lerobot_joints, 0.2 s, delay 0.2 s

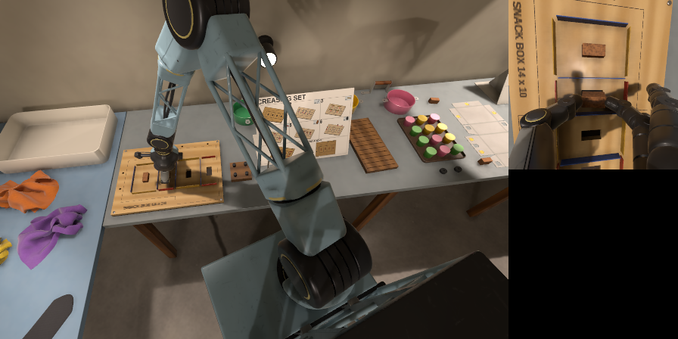R joints -5 49 20 112 -49 10 82, 676 267 55, 20 19 -96, 94 -33 13, 37, tips 0 -30 175, 30 100 175, 0 30 177, -30 100 175. Torso joints 584. Base. Head -25 56. Camera 4 173 923, 50 -23 -83, -42 -91 0
{"j1.pos": -5.2, "j2.pos": 48.7, "j3.pos": 19.6, "j4.pos": 112.0, "j5.pos": -48.6, "j6.pos": 9.9, "j7.pos": 82.1, "grip.pos": 24, "thumb_x.pos": 0.0, "thumb_y.pos": -30.4, "thumb_z.pos": 175.2, "index_x.pos": 30.3, "index_y.pos": 99.8, "index_z.pos": 174.7, "middle_x.pos": 0.0, "middle_y.pos": 30.1, "middle_z.pos": 177.3, "ring_x.pos": -30.3, "ring_y.pos": 99.9, "ring_z.pos": 174.6, "t1.pos": 584.2, "forward.pos": 0.0, "left.pos": 0.0, "turn_left.pos": 0.0, "pan.pos": -25.1, "tilt.pos": 56.3}

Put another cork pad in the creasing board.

{"j1.pos": -3.6, "j2.pos": 50.9, "j3.pos": 23.4, "j4.pos": 108.8, "j5.pos": -48.7, "j6.pos": 18.1, "j7.pos": 81.5, "grip.pos": 15, "thumb_x.pos": 0.0, "thumb_y.pos": -6.9, "thumb_z.pos": 167.3, "index_x.pos": 30.3, "index_y.pos": 99.5, "index_z.pos": 174.8, "middle_x.pos": 0.0, "middle_y.pos": -4.1, "middle_z.pos": 162.9, "ring_x.pos": -30.3, "ring_y.pos": 99.6, "ring_z.pos": 174.7, "t1.pos": 583.4, "forward.pos": 0.0, "left.pos": 0.0, "turn_left.pos": 0.0, "pan.pos": -25.0, "tilt.pos": 56.3}
